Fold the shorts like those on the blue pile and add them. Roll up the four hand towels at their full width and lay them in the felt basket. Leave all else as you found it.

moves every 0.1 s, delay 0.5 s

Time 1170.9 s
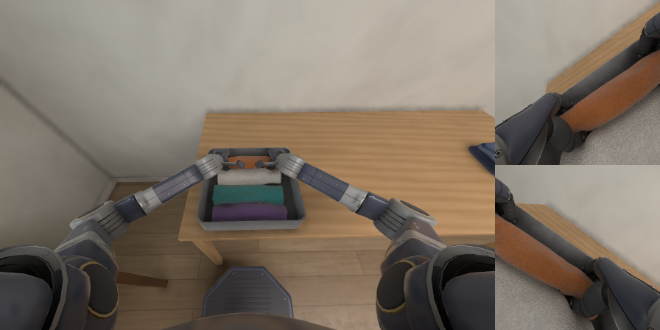C551 R525648370490598519495480598023t515529625i521567626m504567626r487562622l472564609e595602286 L477648369509598519498519402020t516470625i521435626m504435626r488441622l472439609e406605287 E500552

R500498497499500500500t499492500m500504500 L500498497i500497500m500497500r500496500l500495500
R500498496499500500500t499490499i500504500m500507500r500505500l500505500 L500498497499500500500t500510499i500494499m500494499r500494500l500494500
R500498497499500500500t499491499i500504500r500504499l500504500 L500498496i500497500
R500497497499500500500t499491499i500504500m500505500r500505499l500505500 L500497496499500500500t499509499i500495500m500495500r500494500l500495500
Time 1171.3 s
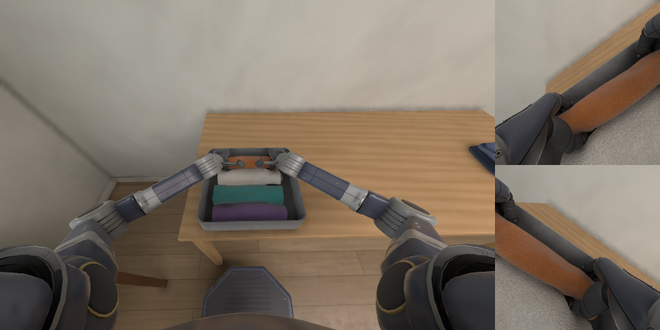C551 R525648369490598517495483598029t516526625i521570626m504570626r487569622l472570609e596601287 L477648368509598517498518402027t515473625i521431626m504431626r488433622l472432609e406605287 E500552

R500496497499500500500t500491500i500506500m500505500r500506500l500506500 L500497497t499509499i500495500m500495500r500494500l500494500
R500496497t500492500 L500497497499501500500t499509500i500495500m500495500
R500497496499500500500t500492500i500505500m500505500r500505500l501504500 L500497497t499509500i500494500m500494500r500495500l500495500
R500497496m500503500l501503500 L499496497499500500500i500496500
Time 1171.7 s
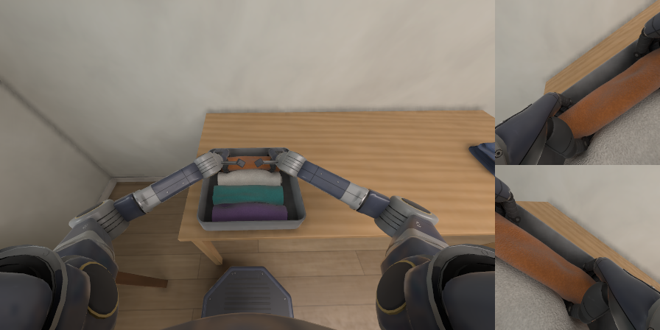C551 R525648368491598515495485599042t515518624i521575626m504575626r487575622l472578609e596600287 L477648367509598515498515401042t516482624i521426625m504426626r487425622l472423609e406605288 E500552

R500497497499499500500t499496500 L499496497
Rt499499500 L500498498t499502500
R500499499500500500500t499503501i500499500m500499500r500495500l500495500 Lt500497501i500502500m500501500r500504500l500505500
Rt500509501i499496500m500498500r500494500l500493500 Lt500490501i500505500m500503500r500506500l500506500
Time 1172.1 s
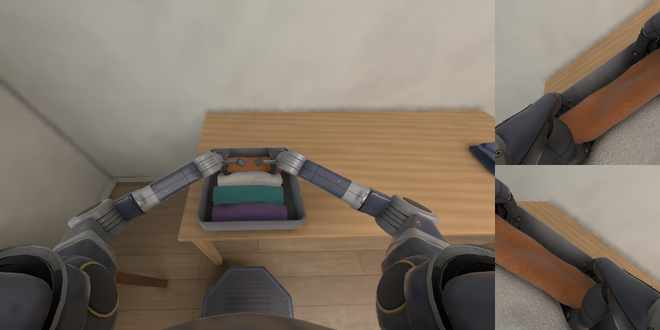C551 R525647367491599513495486599058t515508624i521581626m504582625r487582622l472585609e596600287 L477647366509599513497514401057t515491623i521419625m504419625r487419622l472416610e406604288 E500552

Rt500513500i499494499m500497499 Lt501484500i500507500m500504499
Rm500497500r500497500 Lt501486499i500507499m500504499l500502499
Ri500496500m500496500r500496500l500497500 Lm500505499r500505499l500504500
Ri500497500m500496500r500494500l500495500 L500500498t500497500i500504500m500505500r500507500l500506500
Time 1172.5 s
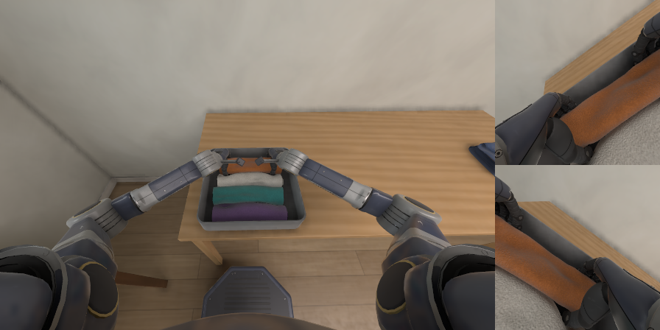C551 R525646366490599511494488599065t515504624i521584626m504584625r487585621l473588609e597599288 L477646365509599512497513401066t515497624i521416625m504415625r487415622l472413610e406604288 E500552

Rm500496500r500494500l500494500 Lt499500500m500505500r500507500l500506500
Ri500498500m500497500r500495500l500495500 Lm500503501r500505500l500505500
Rt500499500m500497500 Lt500501500i500502500m500503500r500504500l500504500
Ri500498500r500497500l500498500
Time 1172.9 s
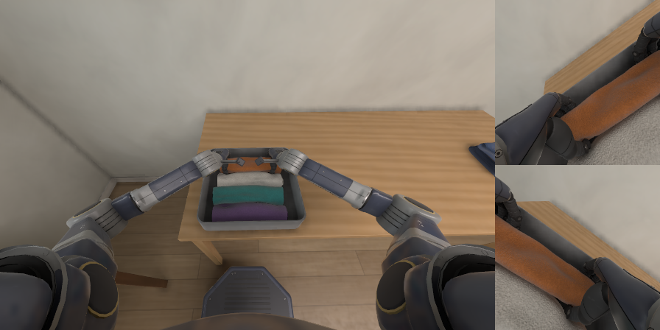C551 R525646366491599512494488599050t515516624i520579625m504582625r487579621l473581609e597599288 L477646365509599512497513401048t516483624i521422625m504419625r487421622l472420609e406604288 E500552

Rl500498500 Lm500502500r500502500l500502500
Rm500499500 Li500501500r500502500
Ll500501500
R500499499 L500499499t500501500m500499500r500500499l501500500
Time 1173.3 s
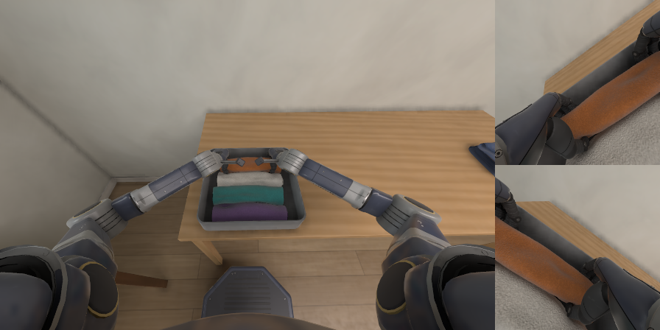C551 R525646366491599512494488599044t515518624i521576625m504578625r487574621l473575609e597599288 L477646365509599512497513401041t515480624i521425625m504424624r487428622l472426609e406604288 E500552

R500498499t500497500i500504500m500504500r500506501l500505501e501496503 L500498499499500500500t500505501i500495501m500495501r500493500l500494501
R500497498t500495500i500507500m500507500r500512500l500512500 L500497498t500506500i500493500m500493500r500488500l501491500
R500496498t500491500i500511500m500511500r501513500l500515500 L500497498t500510500i500487500m500488500r500486501l500483500e499495503
R500496498499500500500t500495500i500506500m500506500r500509499l500510499 L500496498t500504500i500494500m500494500r500491500l500491499
R500497498t500494500i500507500m500506500r500508500l500507499 Lt500507500i500493500m500493500r500491500l500491499
R500497498t500496500m500504500r500506500l500504499 L500497499
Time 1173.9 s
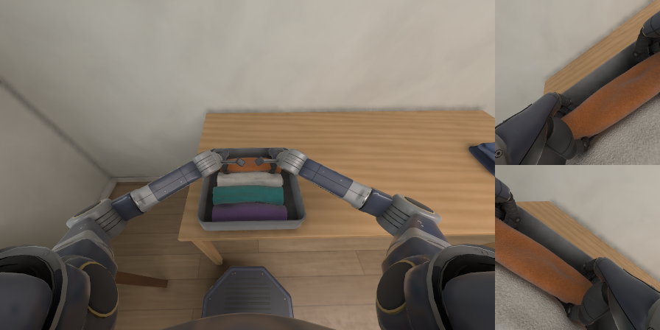C551 R525646366491599512494488599043t515517624i521575625m504575625r487570621l473572609e597599288 L477646365509599512497513401040t515482624i521427625m504427625r487432622l472429609e406604288 E500552

Rt500496500m500504500 L500496499499500500500t500505500i500496500m500496500r500495500l500494498
R500496499t500496500i500503500m500503500r500503500l500502499 L500496498t500504500i500497500m500496500r500497500l500496499
R500495498 L500496498
R500494498m500502500r500502500l500502499 L500495498t500503500i500498500r500498500l500497499
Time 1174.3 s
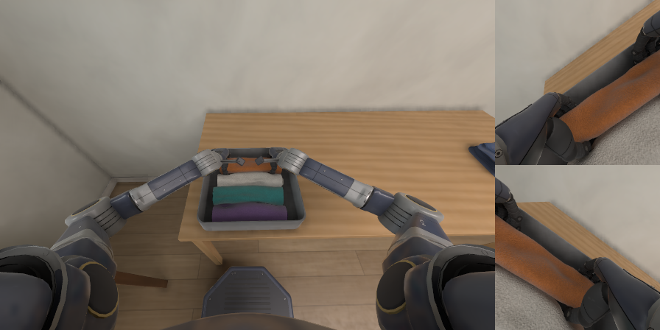C551 R525645365491599511494488599060t515510624i521584625m504584625r488583622l472587610e597598288 L477645365509599511497512401059t515490624i521416626m504416625r487418622l472413610e405603288 E500552

R500494499499500500500 L500494498m500499500
R500494499t500498500i500502500m500502500r500502500 L500494498i500498500m500498500r500498500l500498499
R500495498 L500494499
R500495498t500498500m500502500r500502500l499505498 L500494499t500502500i500498500m500498500r500498500l500498499
